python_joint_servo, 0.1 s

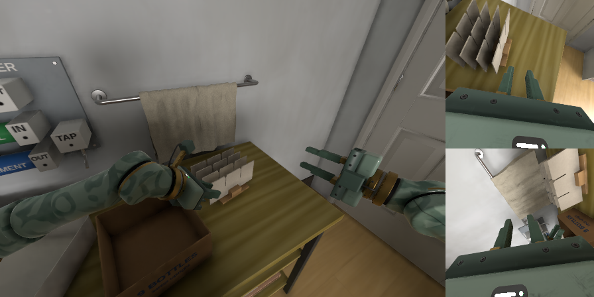R joints 30 61 -15 127 79 -25 -71, 556 -205 255, 73 68 -4, -22 18 -96, 30. L joints 77 39 -64 123 -148 76 8, 535 37 159, 48 -57 -66, -76 -65 1, 25. Torso joints 208. Base. Head 1 33. Camera 215 1 501, 84 2 -54, 2 -100 0
right.servo_j([0.531, 1.059, -0.261, 2.223, 1.379, -0.433, -1.245])
right.gripper.move(0.030)
left.servo_j([1.338, 0.684, -1.112, 2.149, -2.577, 1.324, 0.138])
left.gripper.move(0.025)
torso.move(0.208)
base.move(0.000, 0.000, 0.000)
head.move(0.019, 0.574)

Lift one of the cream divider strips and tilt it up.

right.servo_j([0.560, 1.036, -0.282, 2.207, 1.372, -0.449, -1.241])
left.servo_j([1.293, 0.703, -1.074, 2.127, -2.592, 1.233, 0.137])
head.move(0.018, 0.575)
